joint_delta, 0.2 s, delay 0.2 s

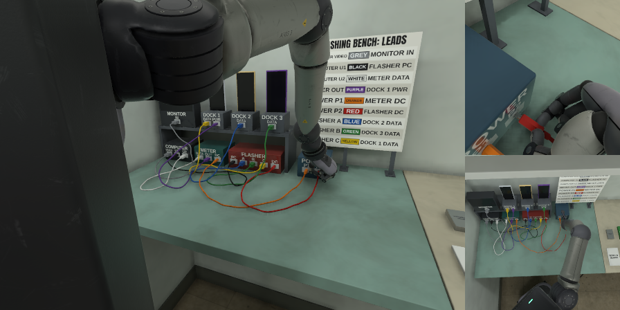R joints 120 52 -10 84 69 20 2, 438 -538 21, 57 6 -82, -41 -85 -34, 0, tips 14 30 90, 15 46 93, 5 38 53, -8 37 46. Torso joints 809. Base. Camera -260 -170 362, 94 -13 -33, -16 -99 -5

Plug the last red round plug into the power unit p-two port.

R496494507491522501482500t505524484i506477480m500500501r500499501 B500500500
